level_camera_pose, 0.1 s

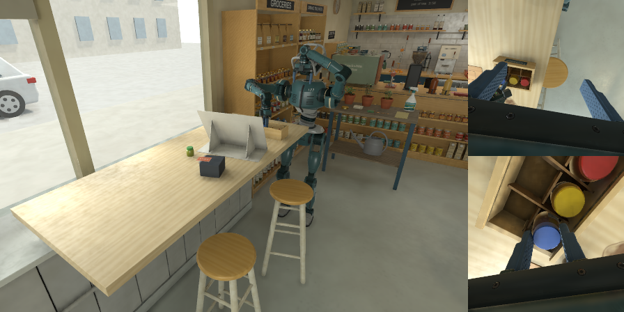R 221 639 1853, 1 100 -1, 21 -1 -98, 39. L 479 346 1941, 0 100 0, 83 0 -56, 110. Base. Camera 1739, -1 43 90, 100 1 0
R555660713501600499521499402039 L620587735500600500583500444110 B500500500

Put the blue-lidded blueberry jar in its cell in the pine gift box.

R555663713501600499521499402030
